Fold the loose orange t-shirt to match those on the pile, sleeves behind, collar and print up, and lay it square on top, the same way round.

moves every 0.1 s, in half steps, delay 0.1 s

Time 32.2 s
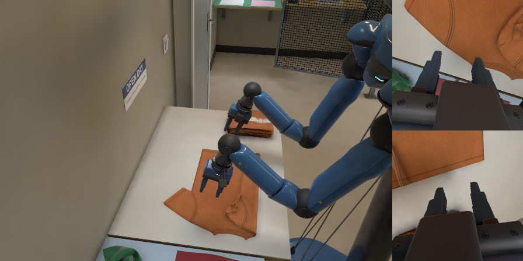C535 R541723562466594506407466517040e623713538 L513723466475597505595526483050e592708438

R500536498e498540500 L500536500e498540500
R500530500e496538502 L500530500e496538502
R500520500e494530502 L502518500e496530502
L502506500
R502500500
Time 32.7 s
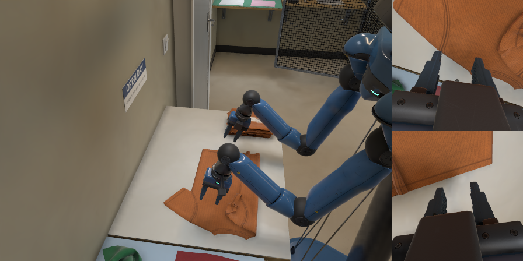C535 R541732562466594506408466517040e622723538 L513732466475597505595526483050e591718438

hold
hold
L500502500
R500500500500500500496 L502502500500500500460
R498500500 L512504503500502502460
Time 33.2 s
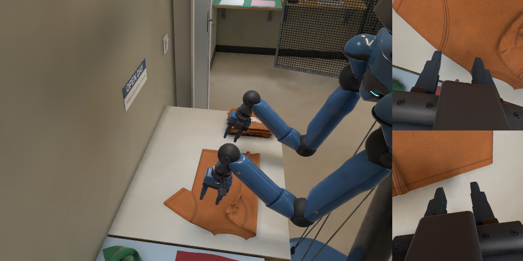C535 R541732562466594506408466517040e622724538 L513732466475597505595526483050e591718438

L526506508500504506460
R498498500 L543510511500504506500
R496498500 L557514514500504506465
R494498502 L567518516500504506500
R494498502500500498500 L573522519500504506500
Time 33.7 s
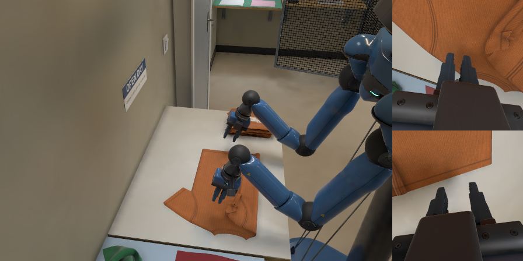C535 R540732562466594506407466517036e621723538 L522734468471595506593530480008e600722437

R496498500 L573524519500504504500
R496498500 L567524516500504504500
R494498500 L557522514500506506500
R494496500 L548520509500506504500
R494498502 L538522506498506500500
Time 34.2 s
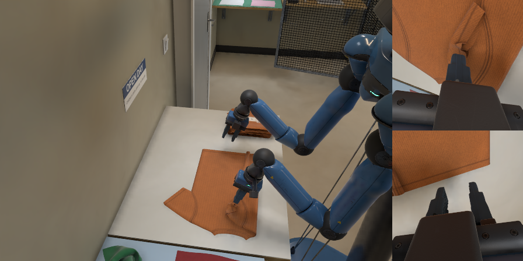C535 R539731563467594506407467517036e619723539 L541740472466594506590535476000e618727431

R492498501 L530522504498506496500
R492498501 L526522502498506496500
R492498499 L524520502496508496500
R492496499500500498500 L518518503496508496500
R494496500 L510518503496506494500
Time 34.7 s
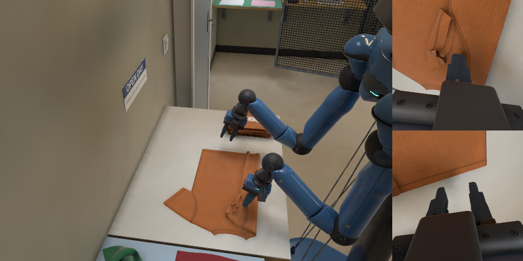C535 R537731563467594506407467517036e618722539 L550746473468594506589533469000e625728427

R492498501 L500516504499504492500
R492498501 L492514505499502492500
R492498501 L486512507499500492500
R492496499498500500500 L481506509499500492500
R492496499 L479502509498500494500
